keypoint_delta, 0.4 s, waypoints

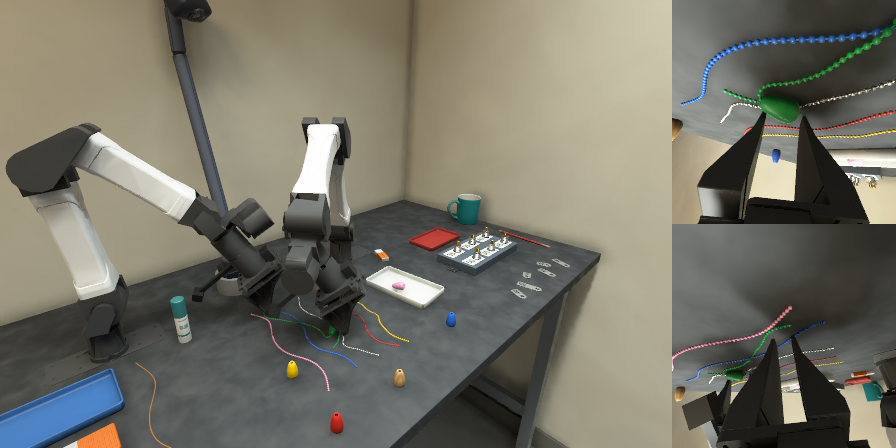R -166 453 675, 52 84 17, -30 0 95, 16. L 5 460 615, 56 83 -1, 3 -1 100, 34. Camera 476, -1 36 93, 100 2 0

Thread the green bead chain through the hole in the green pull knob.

R506450503500501499501501499 L502456499497501506496502497
